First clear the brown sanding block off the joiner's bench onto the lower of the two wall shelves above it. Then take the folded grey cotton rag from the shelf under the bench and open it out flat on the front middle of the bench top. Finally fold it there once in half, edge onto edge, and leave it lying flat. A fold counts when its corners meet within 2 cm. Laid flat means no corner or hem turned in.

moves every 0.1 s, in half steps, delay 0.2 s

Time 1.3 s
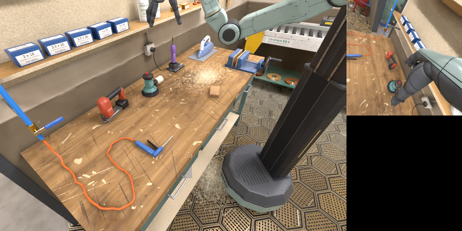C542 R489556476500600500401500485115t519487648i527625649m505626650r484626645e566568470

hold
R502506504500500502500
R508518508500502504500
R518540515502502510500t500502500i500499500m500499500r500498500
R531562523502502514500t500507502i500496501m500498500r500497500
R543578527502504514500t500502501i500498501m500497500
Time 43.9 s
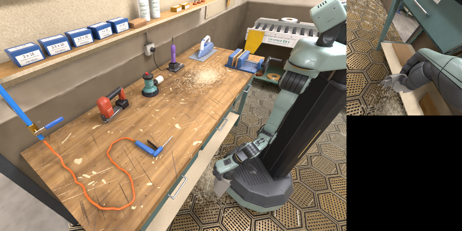C542 R564745376500600500400500494002t519545647i527567650m505566649r484563646e651722437

R500458500e500458500
R500460500e502458502
R500458500e500458500
R500458500e500458500
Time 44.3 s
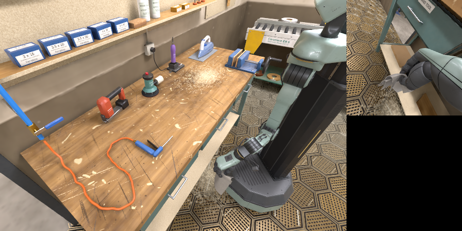C542 R564734376500600500400500494002t519545647i527567650m505566649r484563646e651712437

R500456500e500458500
R500458500e500458500
R500458500e500460500
R500460500e500460500
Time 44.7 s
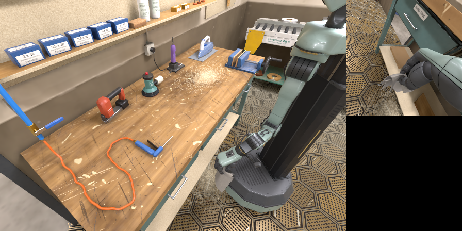C542 R564725376500600500400500494002t519545647i527567650m505566649r484563646e651703437

R500460500e500460500
R500462500e502460502
R500460500e500460500
R500460500e500460500
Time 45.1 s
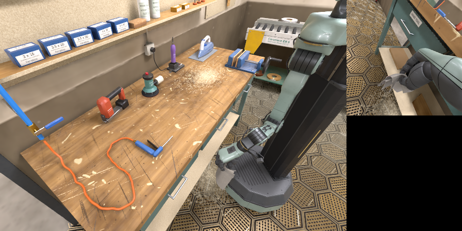C542 R564717376500600500400500494002t519545647i527567650m505566649r484563646e651694437

R500460500e500460500
R500460500e500460500
R500460500e500460500
R500460500e500460500
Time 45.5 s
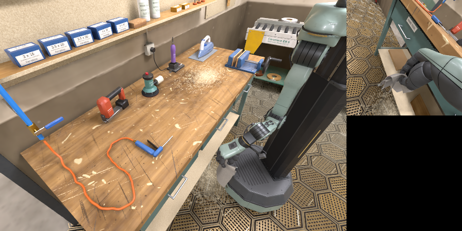C542 R564708376500600500400500494002t519545647i527567650m505566649r484563646e651685437

R500458500e500460500
R500460500e500460500
R500462500e500460500
R500460500e500460500
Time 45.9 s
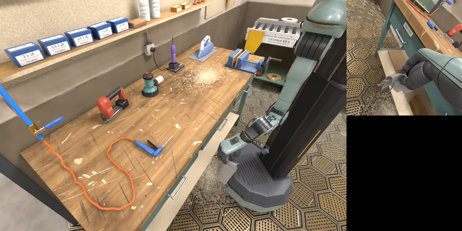C542 R564698376500600500400500494002t519545647i527567650m505566649r484563646e651676437

R500460500e500460500
R500460500e500460500
R500460500e502460502
R500464500e502458502
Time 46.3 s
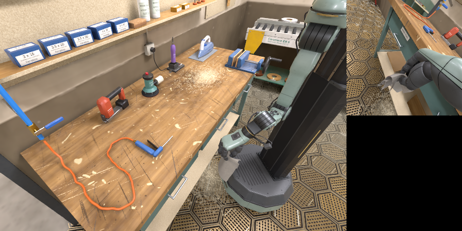C542 R564690376500600500400500494002t519545647i527567650m505566649r484563646e651668437

R500470500e504458504
R500476500e504468504
R500482500e502480502
R500488500e500490500
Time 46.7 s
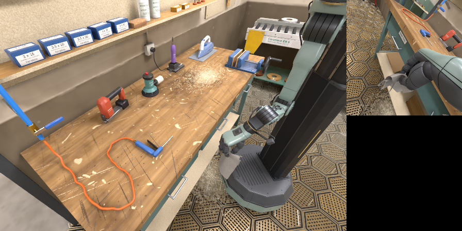C542 R564684376500600500400500494002t519545647i527567650m505566649r484563646e651659438

hold
hold
hold
hold
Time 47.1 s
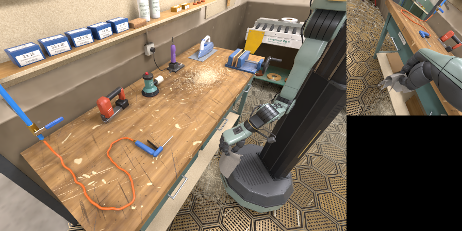C542 R564682376500600500400500494002t519545647i527567650m505566649r484563646e651658438

hold
R500492500e500494500
R500480500e500482500
R500468500e500470500
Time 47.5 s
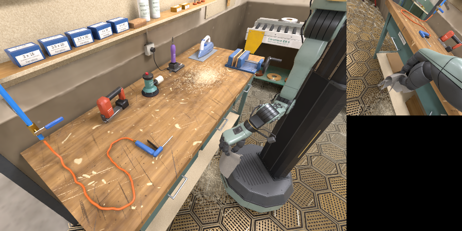C542 R564682376500600500400500494002t519545647i527567650m505566649r484563646e651657438

R500458500e500462500
R500450500e498458498
R500448500e498458498
R500454500e500458500
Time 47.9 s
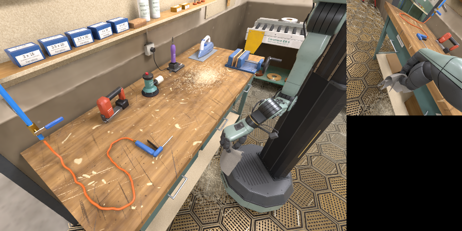C542 R564673376500600500400500494002t519545647i527567650m505566649r484563646e651649437

R500458500e500458500
R500460500e500458500
R500460500e500458500
R500460500e502458502
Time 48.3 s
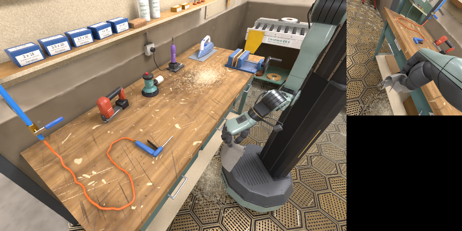C542 R564663376500600500400500494002t519545647i527567650m505566649r484563646e651640437

R500456500e500458500
R500456500e500458500
R500456500e500458500
R500458500e500458500
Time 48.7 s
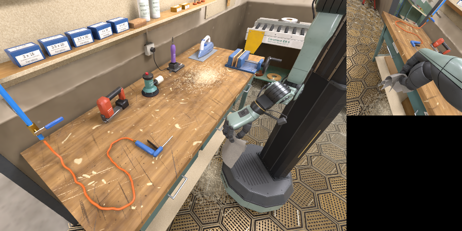C542 R564653376500600500400500494002t519545647i527567650m505566649r484563646e651630437

R500458500e500458500
R500462500e502458502
R500470500e504458504
R500482500e504472504
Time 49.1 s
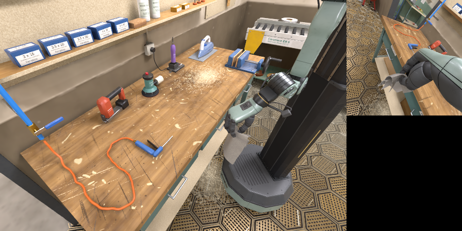C542 R564644376500600500400500494002t519545647i527567650m505566649r484563646e651621437

hold
hold
hold
hold
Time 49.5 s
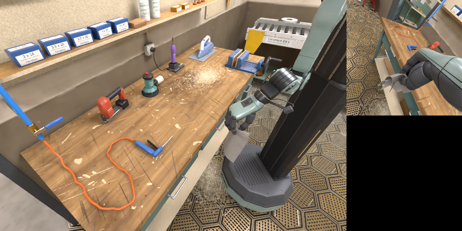C542 R564642376500600500400500494002t519545647i527567650m505566649r484563646e651617438

hold
R496486504
R492472506
R484448510
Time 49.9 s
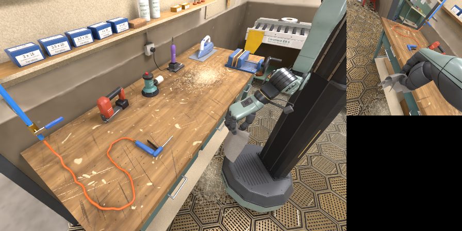C542 R564641376500600500400500494002t519545647i527567650m505566649r484563646e651618438

R477428519500502500500
R469422537500508500500
R468432555502516500500
R470460575502524498500
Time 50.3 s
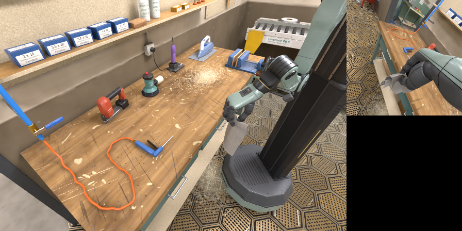C542 R559627381500600499400500497002t519545647i527567650m505566649r484563646e645617433

R473488589502532498500
R477498593502536498500
R479500591500536500500
R481500591502536500500
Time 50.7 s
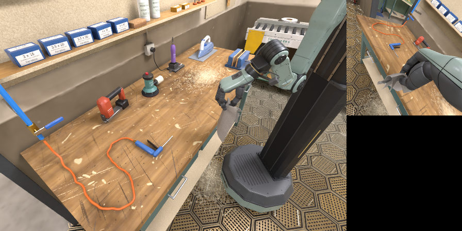C542 R554622399502600500402502519002t519545647i527567650m505566649r484563646e642617433

R483502591502538500500
R485502588502538500500
R485502588504536502500
R487500586504536502500
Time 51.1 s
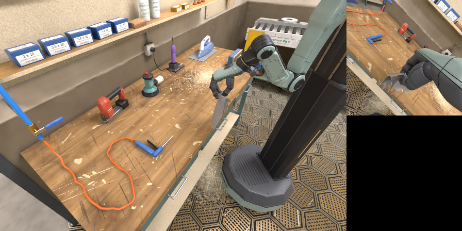C542 R550622419502600499411502545002t519545647i527567649m505566649r484563646e642617436

R489500586502538502500
R489500586502538502500
R489500586504536502500
R489502586504536502500
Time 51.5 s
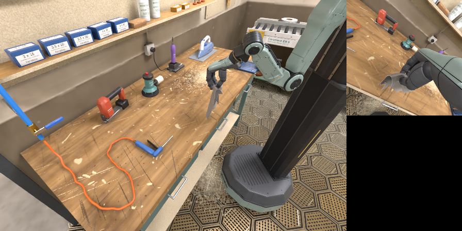C542 R547622441500600499429500570002t519545647i527567649m505566649r484563646e640617437

R489502586504536502500
R491500588506536504500
R493500588506536504500
R493502590506536504500
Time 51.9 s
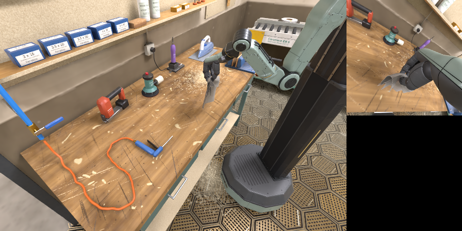C542 R546622458499600501448498585002t519545647i527567649m505566649r484563646e636616439

R493502590506536502500
R493500592508536502500
R495500594508536502500
R495500596508536502500
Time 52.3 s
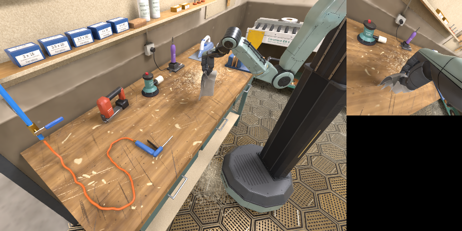C542 R545622478498600506472494596002t519545647i527567649m505566649r484563646e630615442

R497500596510536502500
R499498598510536502500
R499498600510536500500
R501498602510536498500
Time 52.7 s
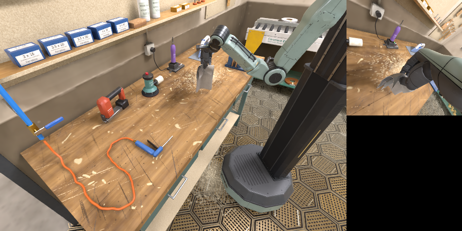C542 R545622502500599512503488599001t518545647i527566649m505566649r484563646e622612447

R503502598510534498500
R498522570504532500500
R491546534494526502500
R484562486486516504500
